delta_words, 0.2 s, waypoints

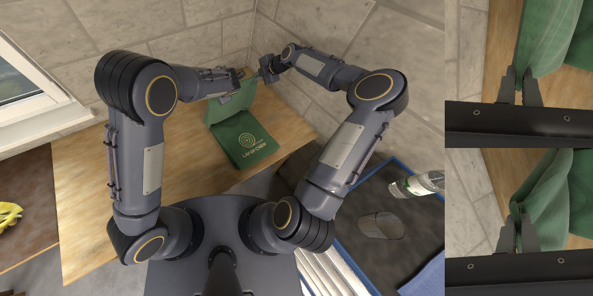R 158 514 670, -42 77 48, 30 62 -72, 7. L -32 514 559, -22 77 60, 47 63 -62, 8. Base. Head -2 61. Camera 1583, 0 88 48, 100 0 0

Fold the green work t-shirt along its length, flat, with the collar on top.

R right 9 down 10 near 14 tipaway 1 close 1 L right 8 down 9 near 15 tipleft 1 close 2 B500500500 E500500
